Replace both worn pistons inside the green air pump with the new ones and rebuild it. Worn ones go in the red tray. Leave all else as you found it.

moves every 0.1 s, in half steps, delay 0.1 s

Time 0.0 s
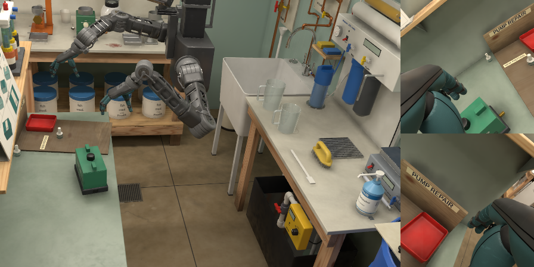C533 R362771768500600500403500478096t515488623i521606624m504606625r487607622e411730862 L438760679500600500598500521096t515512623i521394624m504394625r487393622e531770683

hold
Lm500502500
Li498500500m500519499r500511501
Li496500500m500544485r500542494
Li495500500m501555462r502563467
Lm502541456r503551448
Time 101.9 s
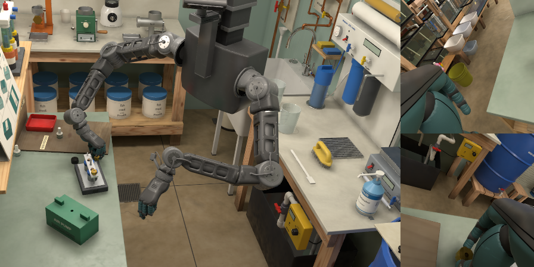C533 R415831689500600500595500470008t515532624i515565625m506545563r490543556e421734760 L486790559500600500554500584015t515475624i515431626m507457574r490460566e589756586

Rt500497500i500503500
Rt500496500i500504500
R500502500
Rt500497500i500501500m500499503r500499502
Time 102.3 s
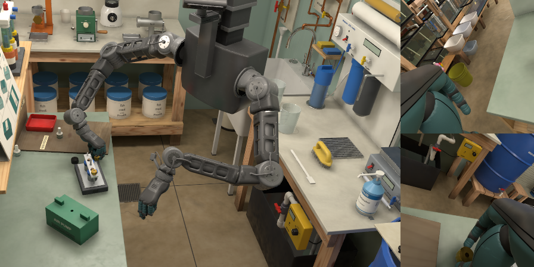C533 R415831689500600500596500470013t515529624i515568625m506545563r490543556e421734760 L486790559500600500554500584015t515475624i515431626m507457574r490460566e589756586

Rt500497500m500500506r500499505
Rm500500506r500499505
Rm500500506r500499506
R500496498m500499505r500499505
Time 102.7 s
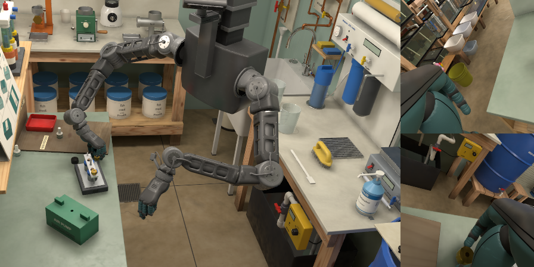C533 R415831689500600500596500470016t515525624i515569625m506544568r490542560e421735760 L486790559500600500554500584015t515475624i515431626m507457574r490460566e589756586

R501470496500506500500r500499504
R500444490500514500500m500500502
R501436474500540500500m500500502
R507440455500564500500
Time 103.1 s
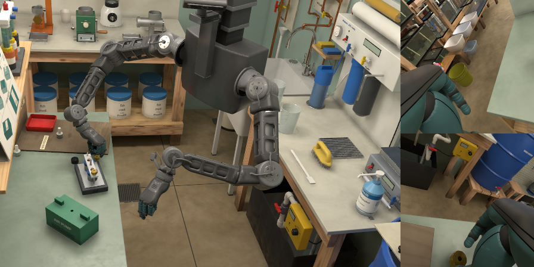C533 R415825687500600500594500466016t515525624i515569625m506543573r490540565e421731762 L486790559500600500554500584015t515475624i515431626m507457574r490460566e589756586

R509446447500578500500
R507450444498580500500
R507454448498576502500
R507458455500570500500
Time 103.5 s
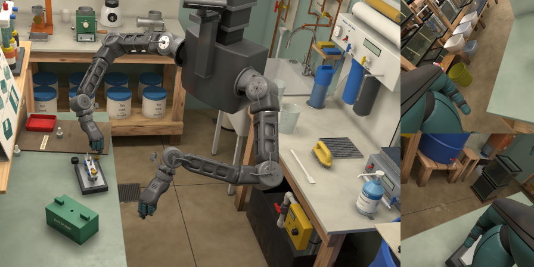C533 R417813677500600500564500423016t515525624i515569625m506543574r490540565e422723769 L486790559500600500554500584015t515475624i515431626m507457574r490460566e589756586

R507462457500562500500
R506464460498556500500
R508466463498554500500
R508470463500554500500
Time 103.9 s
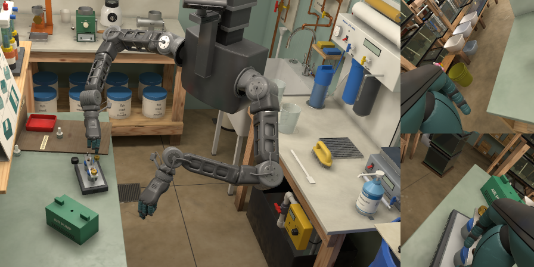C533 R418805668499600500522500402016t515525624i515569625m506543574r490540565e422718771 L486790559500600500554500584015t515475624i515431626m507457574r490460566e589756586

R507472458500556500500e503528495
R507474458500558500500e510552490
R507480457500566500500e514574480
R504484450498576502500
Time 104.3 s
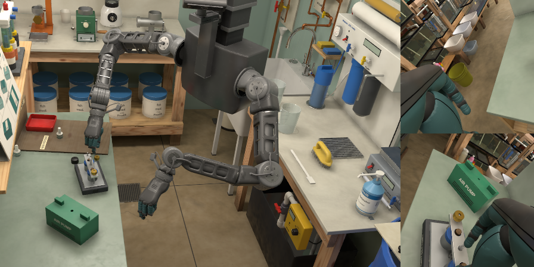C533 R420799659500600501481501402016t515525624i515569625m506543574r490540565e423724770 L486790559500600500554500584015t515475624i515431626m507457574r490460566e589756586

R505490444498582502500
R506498442500584502500
R506500440500584502500
R508502442500582502500
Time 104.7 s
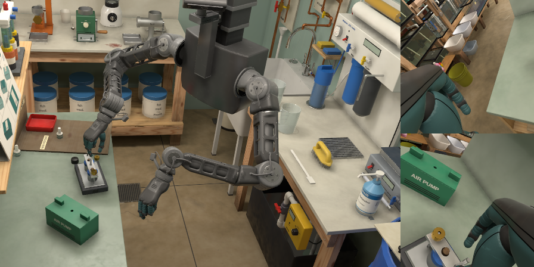C533 R422796648500600499430500428016t515525624i515569625m506543574r490540565e427746758 L486790559500600500554500584015t515475624i515431626m507457574r490460566e589756586

R509502447502576500500e538574377
R508502451502570500500e535552383
R505502464502550502500
R505502485502522500500
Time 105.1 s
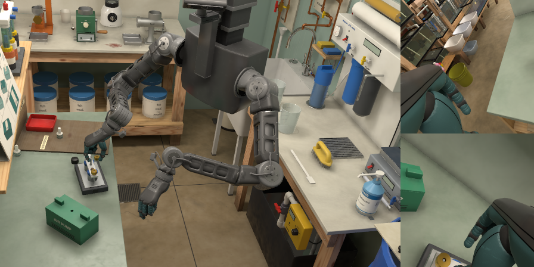C533 R423796637500600499402500478016t515525624i515569625m506543574r490540565e436762733 L486790559500600500554500584015t515475624i515431626m507457574r490460566e589756586

hold
hold
hold
hold
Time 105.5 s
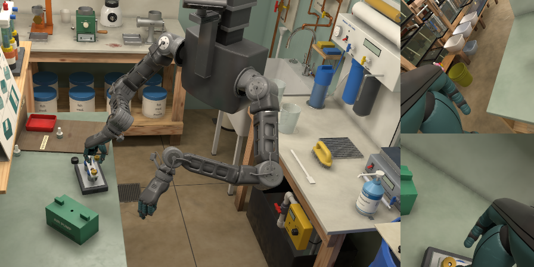C533 R424797635500600500401500488016t515525624i515569625m506543574r490540565e437764728 L486790559500600500554500584015t515475624i515431626m507457574r490460566e589756586

hold
R498500500
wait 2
R500504500
R498528498
